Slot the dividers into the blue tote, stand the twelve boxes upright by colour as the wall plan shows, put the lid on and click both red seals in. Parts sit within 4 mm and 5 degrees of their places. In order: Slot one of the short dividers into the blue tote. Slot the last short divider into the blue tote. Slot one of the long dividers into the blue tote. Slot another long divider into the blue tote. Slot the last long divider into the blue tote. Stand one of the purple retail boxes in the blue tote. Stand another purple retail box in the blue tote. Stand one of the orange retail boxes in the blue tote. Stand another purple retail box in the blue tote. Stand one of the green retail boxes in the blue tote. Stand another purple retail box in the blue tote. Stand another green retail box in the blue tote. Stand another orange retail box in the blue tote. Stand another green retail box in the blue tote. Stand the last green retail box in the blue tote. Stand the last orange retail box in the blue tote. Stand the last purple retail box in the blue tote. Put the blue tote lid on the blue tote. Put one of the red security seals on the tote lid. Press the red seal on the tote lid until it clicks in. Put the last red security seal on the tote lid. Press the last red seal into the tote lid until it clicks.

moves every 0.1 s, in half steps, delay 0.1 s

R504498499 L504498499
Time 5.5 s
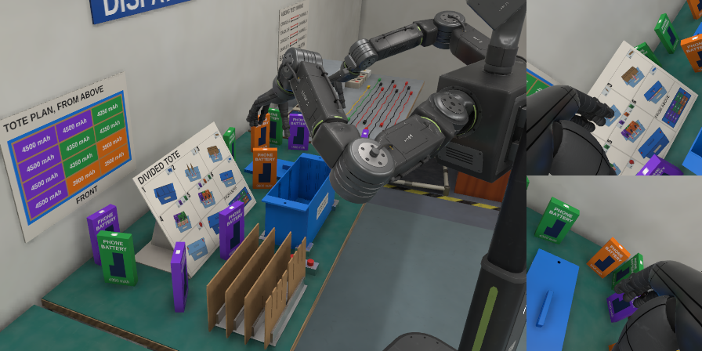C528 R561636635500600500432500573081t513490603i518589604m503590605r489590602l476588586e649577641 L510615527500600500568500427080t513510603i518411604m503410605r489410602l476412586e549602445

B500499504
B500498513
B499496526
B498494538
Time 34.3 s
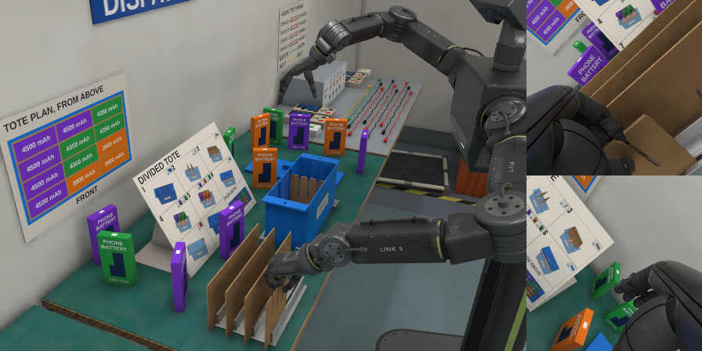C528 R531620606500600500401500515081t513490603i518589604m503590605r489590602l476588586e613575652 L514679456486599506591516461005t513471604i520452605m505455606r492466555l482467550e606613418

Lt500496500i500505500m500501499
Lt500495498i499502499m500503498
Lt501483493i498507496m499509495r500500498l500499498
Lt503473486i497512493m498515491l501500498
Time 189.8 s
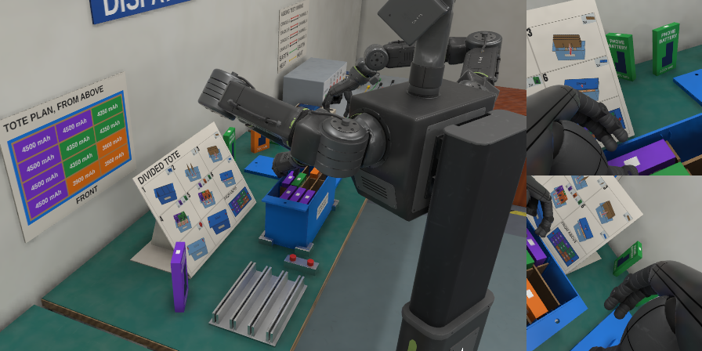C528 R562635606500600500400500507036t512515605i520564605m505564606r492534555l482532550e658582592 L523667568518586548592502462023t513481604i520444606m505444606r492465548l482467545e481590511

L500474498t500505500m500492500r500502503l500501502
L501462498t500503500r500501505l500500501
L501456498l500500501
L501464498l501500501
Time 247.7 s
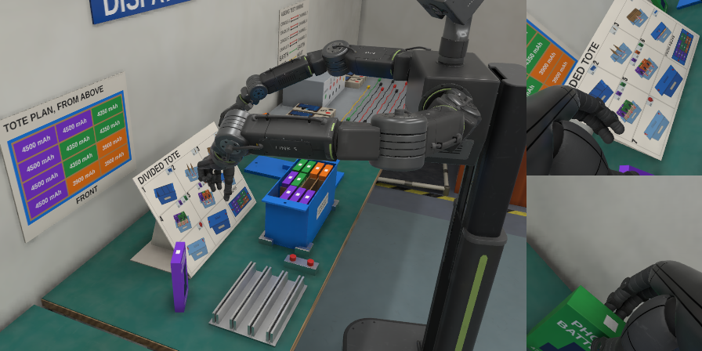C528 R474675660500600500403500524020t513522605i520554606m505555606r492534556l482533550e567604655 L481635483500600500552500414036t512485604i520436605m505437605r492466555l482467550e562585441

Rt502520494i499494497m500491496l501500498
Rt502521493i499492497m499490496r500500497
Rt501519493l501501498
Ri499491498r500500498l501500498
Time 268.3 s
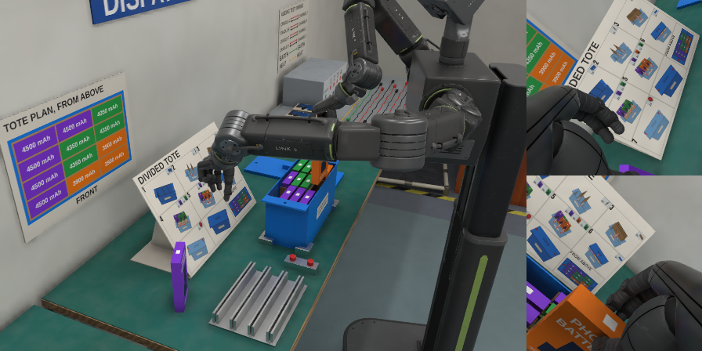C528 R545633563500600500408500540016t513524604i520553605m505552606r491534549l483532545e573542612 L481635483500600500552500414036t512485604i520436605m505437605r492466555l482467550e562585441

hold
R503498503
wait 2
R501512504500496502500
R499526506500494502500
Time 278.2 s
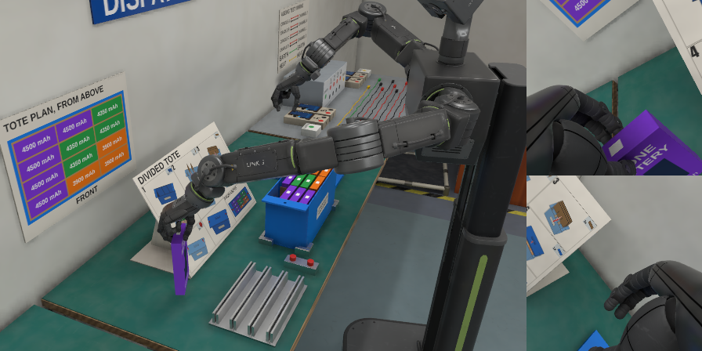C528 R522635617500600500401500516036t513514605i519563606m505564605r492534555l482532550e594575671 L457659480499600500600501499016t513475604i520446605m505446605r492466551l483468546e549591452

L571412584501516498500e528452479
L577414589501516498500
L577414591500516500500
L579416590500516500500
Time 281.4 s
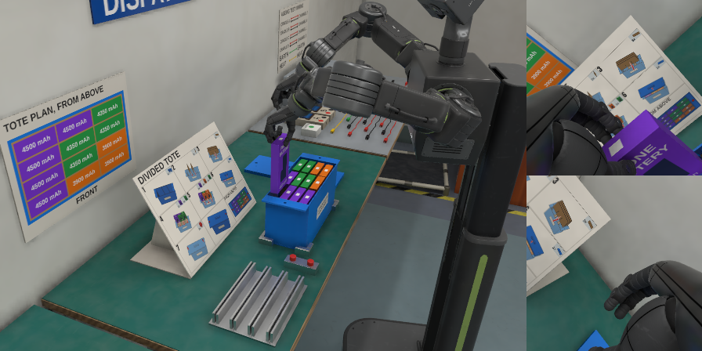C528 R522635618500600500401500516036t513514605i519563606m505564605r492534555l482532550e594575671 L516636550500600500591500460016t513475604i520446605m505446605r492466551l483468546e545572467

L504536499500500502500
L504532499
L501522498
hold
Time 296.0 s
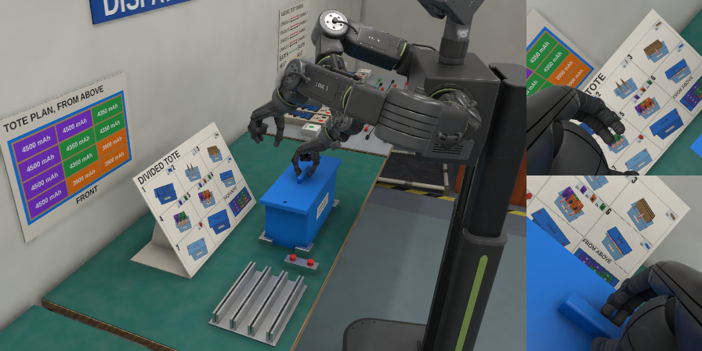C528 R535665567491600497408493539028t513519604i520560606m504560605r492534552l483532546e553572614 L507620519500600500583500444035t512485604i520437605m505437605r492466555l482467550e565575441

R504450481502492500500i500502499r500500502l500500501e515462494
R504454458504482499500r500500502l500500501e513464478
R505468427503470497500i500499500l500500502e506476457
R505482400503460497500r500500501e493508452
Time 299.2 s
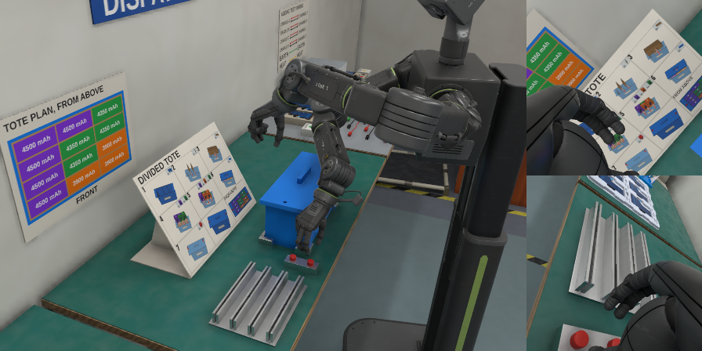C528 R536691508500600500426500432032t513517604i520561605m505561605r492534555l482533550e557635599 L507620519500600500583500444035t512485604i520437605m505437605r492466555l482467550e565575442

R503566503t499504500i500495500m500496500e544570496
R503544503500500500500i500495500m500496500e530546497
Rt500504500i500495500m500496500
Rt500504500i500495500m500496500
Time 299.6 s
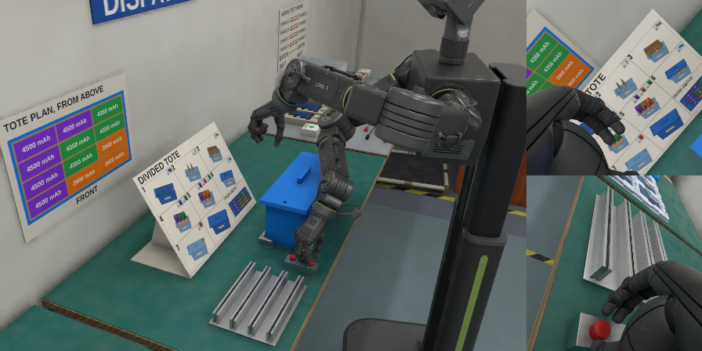C528 R537701509500600500427500432021t512521604i520555605m505556605r492534555l482533550e562644599 L507620519500600500583500444035t512485604i520437605m505437605r492466555l482467550e565575442

Rt500504500i500495500m500496500
R502500501t500504500i500495500m500496500
Rt500504500i500500499m500496500
Rt500500501i500500499m500496500
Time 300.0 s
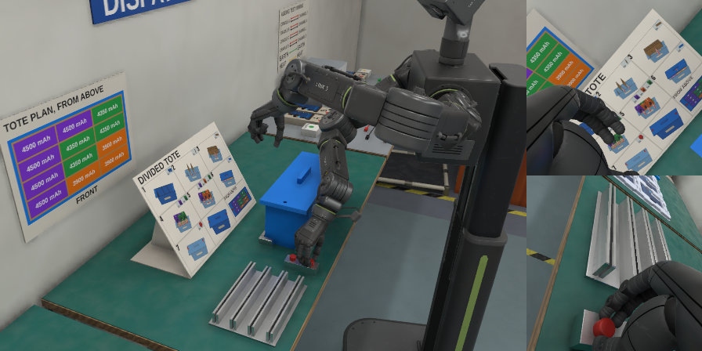C528 R537702509500600500427500432013t513525605i520551606m505552605r492534555l482533550e562644599 L507620519500600500583500444035t512485604i520437605m505437605r492466555l482467550e565575442

Rt500501500i500498499m500499500
Rt501506498i499494499m500498499
Rt501512496i499492498m500496498r500500497l500500498
hold
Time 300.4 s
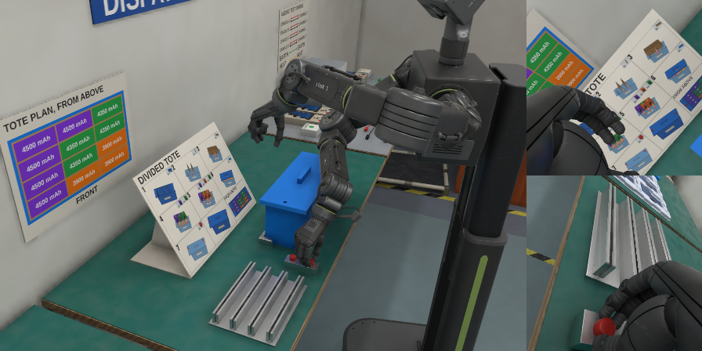C528 R537702509500600500427500432012t513526605i520551605m505551605r492534555l482533550e562644599 L507620519500600500583500444035t512485604i520437605m505437605r492466555l482467550e565575442

Rm499495498l501500498
Ri498493498r500500498l501500498
Rr500500498
Rl501499498
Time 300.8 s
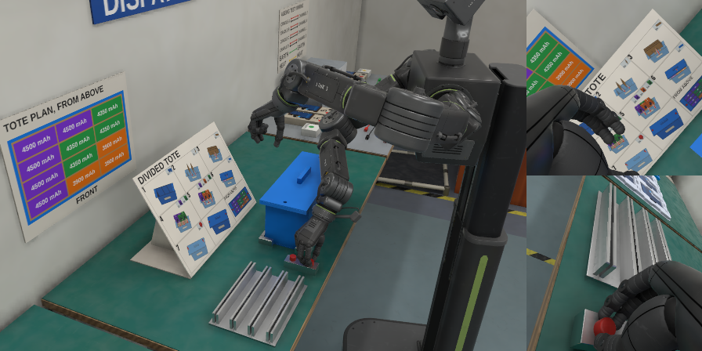C528 R537702509500600500427500432010t512527604i520550605m505550605r492534552l483533547e562644599 L507620519500600500583500444035t512485604i520437605m505437605r492466555l482467550e565575442

Rt501511497
hold
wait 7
R502490501
R502480501e505504503
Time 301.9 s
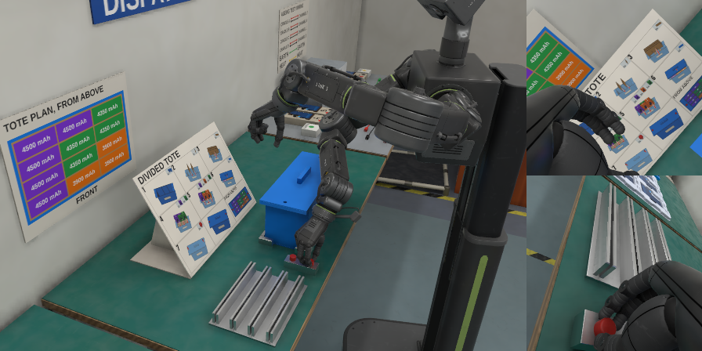C528 R537702509500600500427500432010t512527604i520550606m505550605r492534551l483532546e562644599 L507620519500600500583500444035t512485604i520437605m505437605r492466555l482467550e565575442

R502468501e507510504
R502456501e509514504
R502438501e499500504
R502418501
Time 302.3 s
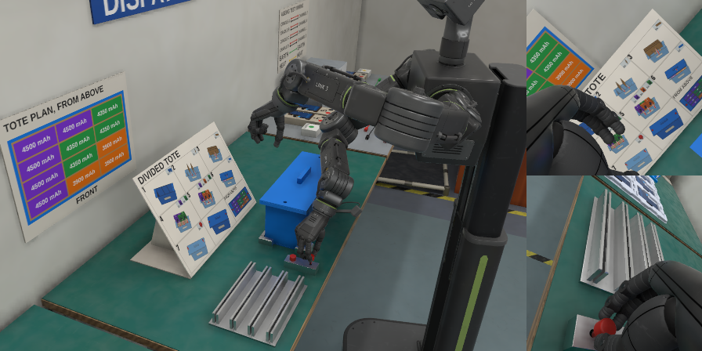C528 R537695509500600500426500432010t512527604i520550606m505550605r492534551l483532546e563645600 L507620519500600500583500444035t512485604i520437605m505437605r492466555l482467550e565575442

R500398502
R500382502e462442503
R501374504e448410504
R498372509e438378508
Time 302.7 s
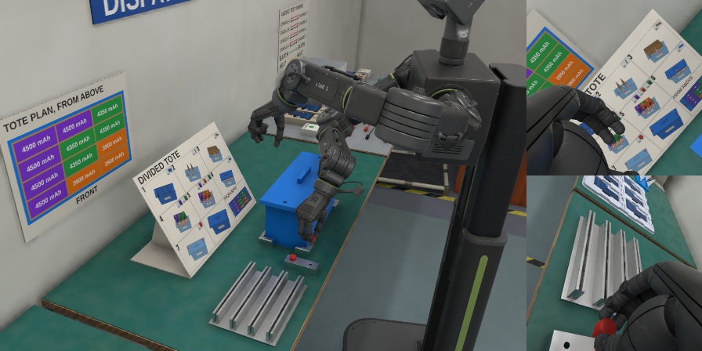C528 R536678509500600500426500432010t512527604i520550606m505550605r492534551l483532546e558637601 L507620519500600500583500444035t512485604i520437605m505437605r492466555l482467550e565575442

R487378524500502500500e441362520
R473388541500506500500e453364534
R454414564500510500500e469388559
R440442584500512500500e486426569
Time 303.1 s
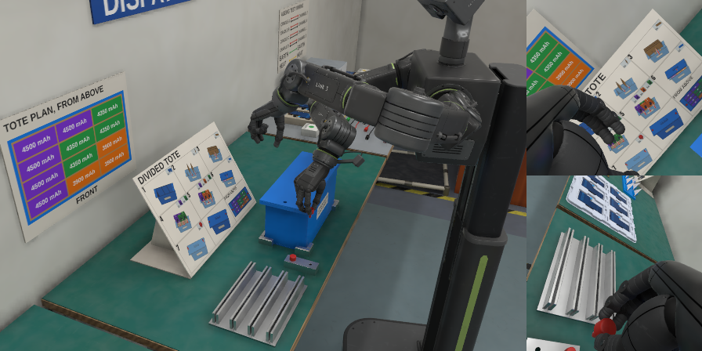C528 R533660514499600500425499434010t512527604i520550606m505550605r492534551l483532546e550616606 L507620519500600500583500444035t512485604i520437605m505437605r492466555l482467550e565575442

R432470594500512498500e498458579
R433488592500510498500
R448510574500508500500
R465524551502508500500
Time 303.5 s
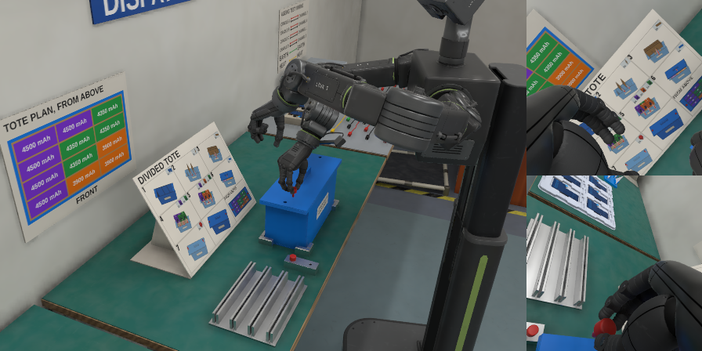C528 R522657528500600499421500439010t512527604i520550606m505550605r492534551l483532546e550611618 L507620519500600500583500444035t512485604i520437605m505437605r492466555l482467550e565575442

R484524526
R495514512
hold
hold
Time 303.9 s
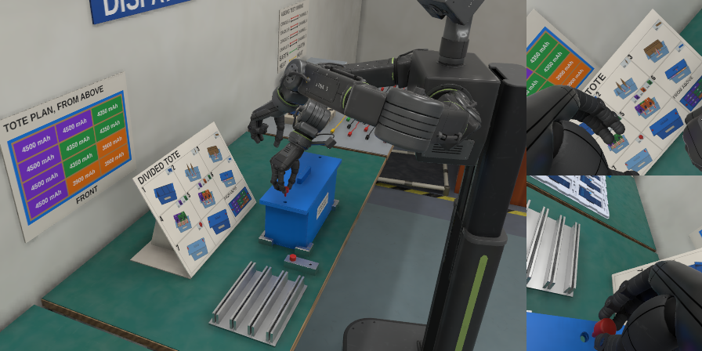C528 R519660531500600500420501440010t512527604i520550606m505550605r492534551l483532546e551613620 L507620519500600500583500444035t512485604i520437605m505437605r492466555l482467550e565575441

hold
R502508501
R504516499
R504522499
R504520501
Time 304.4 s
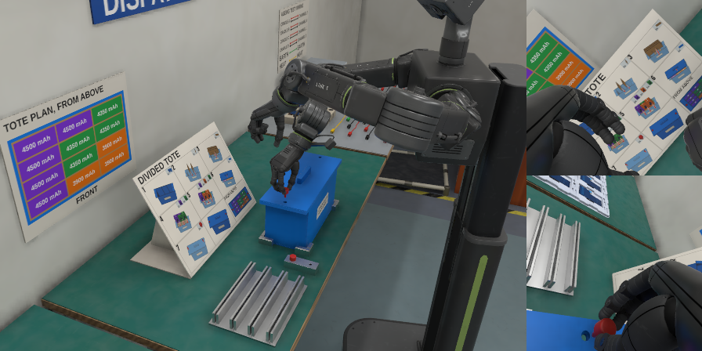C528 R519661531500600500420501441010t512527604i520550606m505550605r492534551l483532546e551614620 L507620519500600500583500444035t512485604i520437605m505437605r492466555l482467550e565575441

R502520501
R502518501
R502518501
R502516501
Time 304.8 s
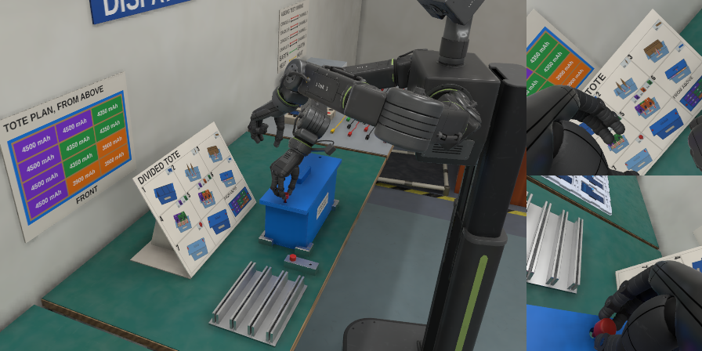C528 R519665531500600501420501441010t512527604i520550606m505550605r492534551l483532546e551616620 L507620519500600500583500444035t512485604i520437605m505437605r492466555l482467550e565575441

hold
hold
hold
R502500501
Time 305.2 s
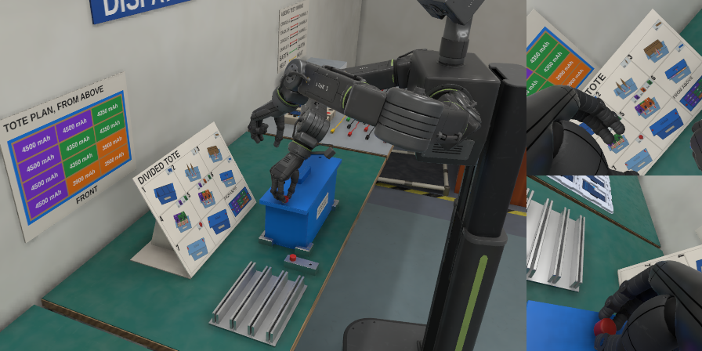C528 R519667531500600500420501441010t512527604i520550606m505550605r492534551l483532546e551617620 L507620519500600500583500444035t512485604i520437605m505437605r492466555l482467550e565575441

hold
hold
Rt501506499i499497499m500498499
R502500501t501500500i500500501m500499500
Rt500499500i500501500m500501500
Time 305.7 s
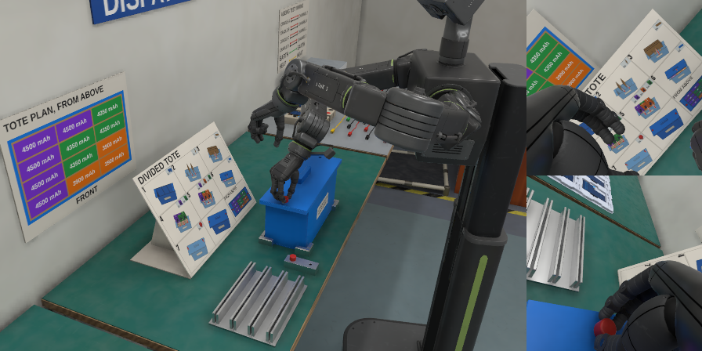C528 R519667531500600500420501441012t512526605i520551606m505550605r492534551l483532546e551617620 L507620519500600500583500444035t512485604i520437605m505437605r492466555l482467550e565575441

Rt500499500i500502500m500502500
Rt500498500m500503500
Rt500498500i500503500m500503500
Rt500494500i500507500m500507500r500500502l500500501
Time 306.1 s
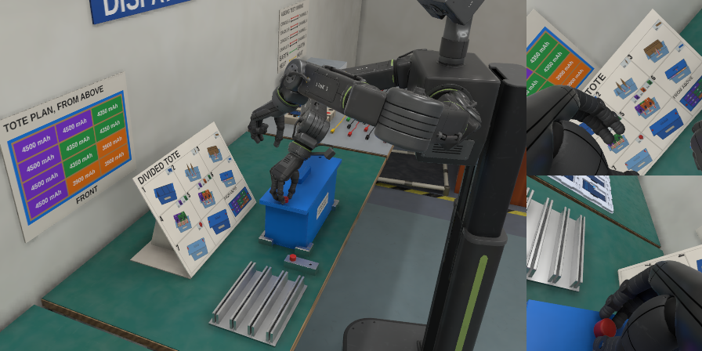C528 R519667531500600500420501441017t512524605i520553606m505553605r492534551l483532546e551617620 L507620519500600500583500444035t512485604i520437605m505437605r492466555l482467550e565575441

Rt501496500
Rr500499502l499501503
Rm501501500r499500502l500500503
hold
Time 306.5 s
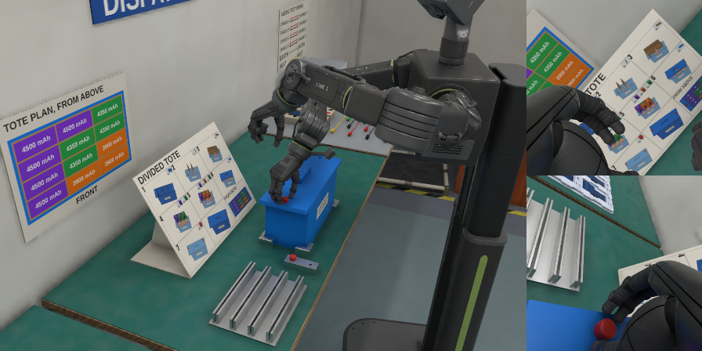C528 R519667531500600500420501441026t513520605i520559606m505559605r492533553l482533548e551617620 L507620519500600500583500444035t512485604i520437605m505437605r492466555l482467550e565575441

Ri500500499r500500502
hold
Rr500500501l500501501
R502492501
R503480503
R500474500
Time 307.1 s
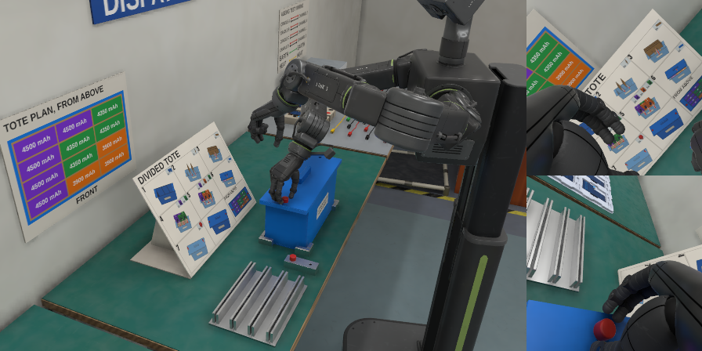C528 R519666531500600500420501441026t513520605i520559605m506559605r492533555l482533550e551617620 L507620519500600500583500444035t512485604i520437605m505437605r492466555l482467550e565575441

R495474495
R487482489
R480490484
R480500484
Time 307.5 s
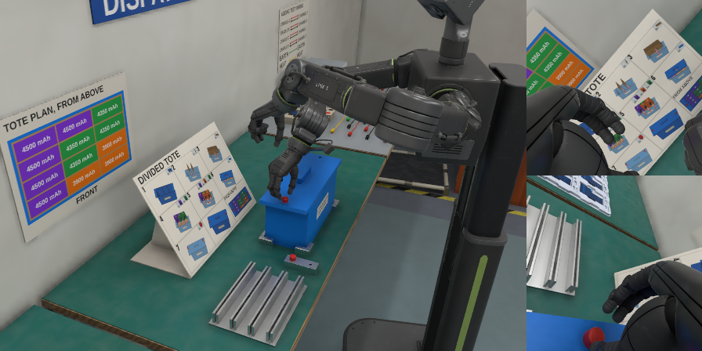C528 R517663530500600501420501441026t513520605i520559605m506559605r492533555l482533550e551615618 L507620519500600500583500444035t512485604i520437605m505437605r492466555l482467550e565575441

R485508489
R493514497
R498516500
R500516502e499500496
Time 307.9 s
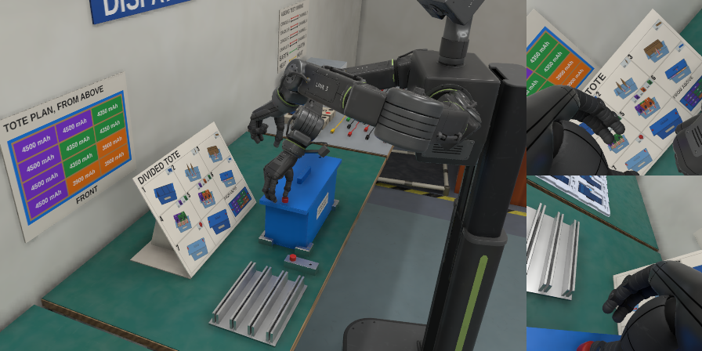C528 R515664528500600500420501441027t513520605i520559605m506559605r492533555l482533550e551616616 L507620519500600500583500444035t512485604i520437605m505437605r492466555l482467550e565575441

R500518502e501506496
R498522500e501506496
R496524501
R496524501
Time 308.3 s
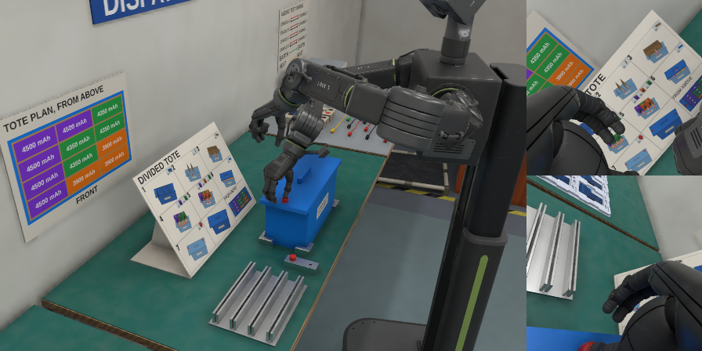C528 R515665528501600501420501440028t512518604i520559605m506559605r492533555l482533550e550615615 L507620519499600500583500444035t512485604i520437605m505437605r492466555l482467550e565575442

R497524503
hold
hold
R499516502t501503500
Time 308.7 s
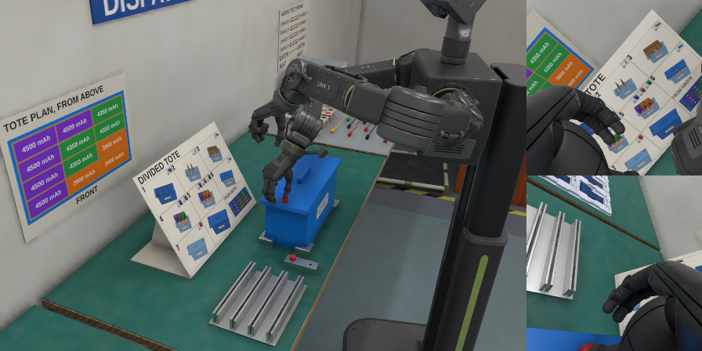C528 R515665528502600501420502440029t512517604i520559605m506559605r492533555l482533550e550615615 L507620519500600500583500444035t512485604i520437605m505437605r492466555l482467550e565575442

R499506502t501504500
R499496502
R500484502t500505500
R502470501
R505454503t500502500
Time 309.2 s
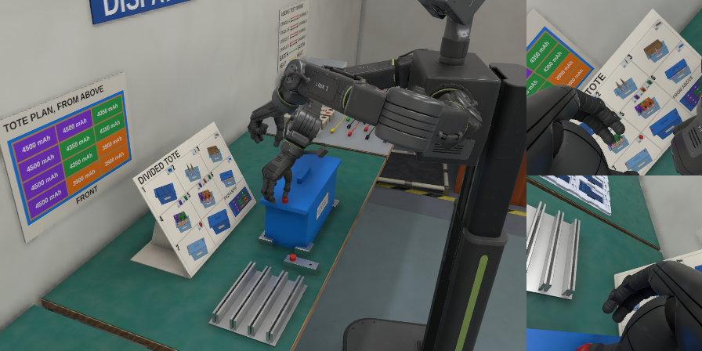C528 R514664528501600501420502441026t513520605i520559605m506559605r492533555l482533550e550614616 L506620519500600500583500444035t512485604i520437605m505437605r492466555l482467550e565575442

R507438511t500499500
R506426525 L507500503
R507426556 L508516500
R511432588t500499500e516462585 L514538499
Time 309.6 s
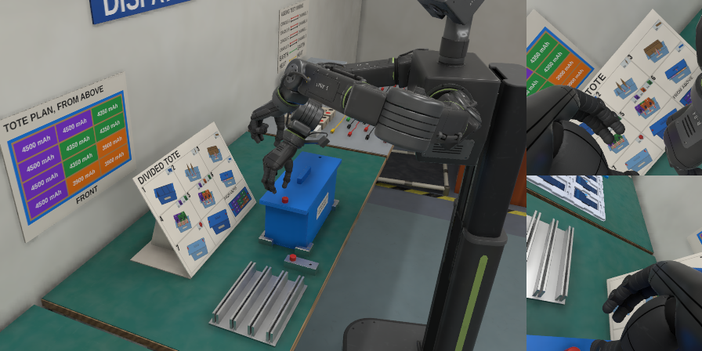C528 R515654530500600500420500441026t513520605i520559605m506559605r492533555l482533550e550609620 L507620519500600500583500444035t512485604i520437605m505437605r492466555l482467550e565575441

R512442612e526466603 L523566494
R515448624e537470614 L532588495
R516452630e545470611 L539606491500502500500
R516454630 L541614490
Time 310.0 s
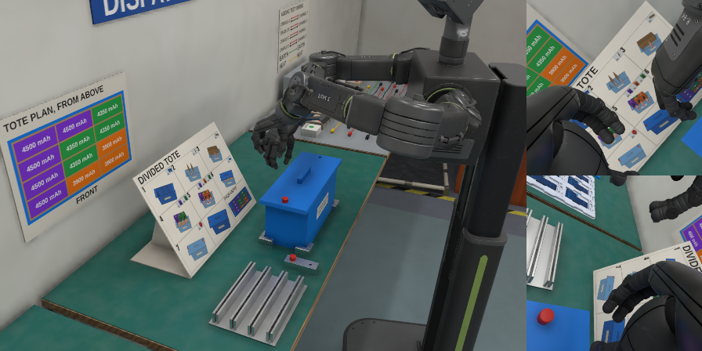C528 R516645547500600500420500441027t513520605i520559605m506559605r492534555l482533550e555604637 L510631518500600500583500444035t512485604i520437605m505437605r492466555l482467550e566581439

R516454630 L542620488
R514454630 L542620488
R515456632 L545622489e503564487
R515456632 L545622489500502500500e502558489
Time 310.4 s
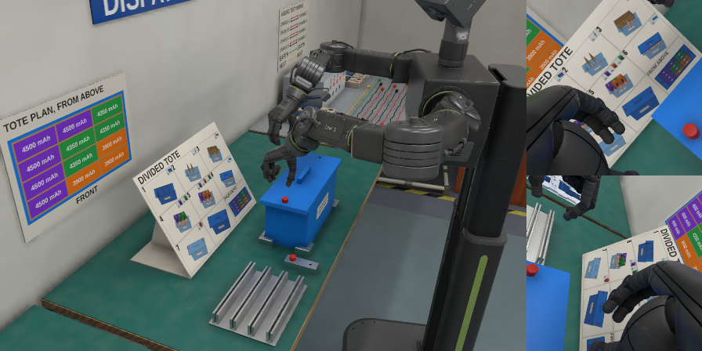C528 R518637568500600500420500441027t513520605i520559605m506559605r492534555l482533550e566601655 L516651516500600500582500443035t512485604i520437605m505437605r492466555l482467550e568591436

R516456630 L543624490e497558497
R516454630e558486552 L538624489e498558499
R516456630500500500500e590490567 L533622490500502500500
R514454630e593488562 L525616492
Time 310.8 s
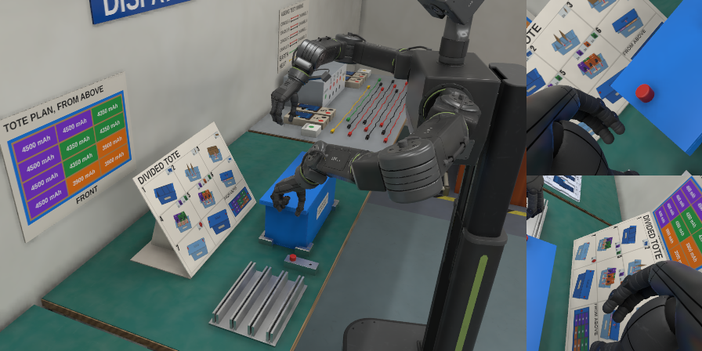C528 R520630589500600500420500441027t513520605i520559605m506559605r492533555l482533550e580598667 L523671514500600500582500443035t512485604i520437605m505437605r492466555l482467550e567600436

R514456628e593486556 L518600496
R515458624 L512580499
R513464606 L506550501
R512472584
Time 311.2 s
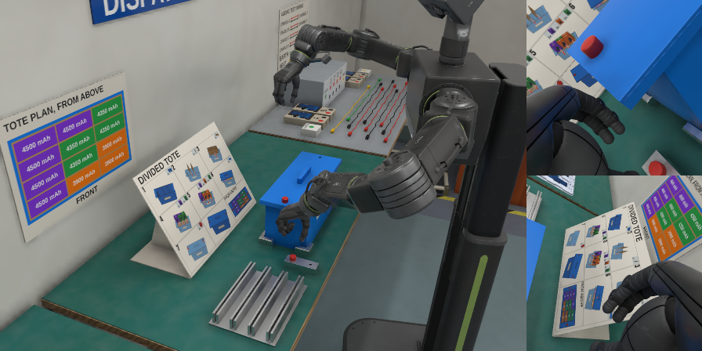C528 R522623609499600500420499441027t513520605i520559605m506559605r492534555l482533550e595596675 L525687513500600500581500442035t512485604i520437605m505437605r492466555l482467550e565606438

R508480552
hold
hold
hold
